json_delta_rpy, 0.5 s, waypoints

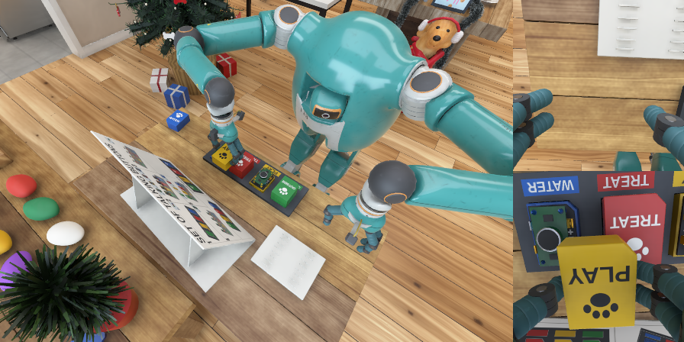R 455 -117 94, 0 1 -100, -13 99 1, 52, tips 0 -34 145, 12 35 146, -12 35 147. L 426 300 133, 0 0 -100, 13 -99 0, 80, tips 0 49 146, 12 -48 146, -12 -48 147. Base. Camera 757 289 711, -43 -39 -82, -70 71 4

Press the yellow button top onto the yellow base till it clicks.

{"right": {"position": {"x": -52.6, "y": 116.5, "z": 0.1}, "rotation": {"roll": 0.2, "pitch": 0.2, "yaw": 0.0}, "grip": 0.29, "thumb": {"thumb_x": 0.0, "thumb_y": 27.7, "thumb_z": -8.0}, "index": {"index_x": 0.0, "index_y": -22.8, "index_z": -5.0}, "middle": {"middle_x": 0.0, "middle_y": -22.8, "middle_z": -5.0}}, "left": {"position": {"x": 0.0, "y": 0.1, "z": 0.0}, "thumb": {"thumb_x": 0.0, "thumb_y": -0.4, "thumb_z": 0.0}, "index": {"index_x": 0.0, "index_y": -0.7, "index_z": 0.0}, "middle": {"middle_x": 0.0, "middle_y": -0.7, "middle_z": 0.0}}, "base": {"forward": 0.1, "left": -0.1, "turn_left": 0.0}}
